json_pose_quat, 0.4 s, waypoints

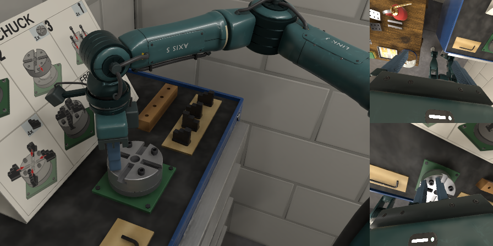R 524 -128 78, 0 0 -100, 58 -82 0, 22. L 435 259 285, 0 0 -100, 0 -100 0, 110. Base. Camera 245 276 552, 27 -73 -63, -92 -38 6
{"right": {"position": [0.524, -0.128, 0.078], "rotation": [0.000, -0.953, -0.303, 0.001], "gripper": 0.022}, "left": {"position": [0.435, 0.259, 0.285], "rotation": [0.000, -1.000, 0.000, 0.000], "gripper": 0.110}, "base": [0.000, 0.000, 0.000]}

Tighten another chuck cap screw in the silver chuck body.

{"right": {"position": [0.524, -0.128, 0.077], "gripper": 0.000}}
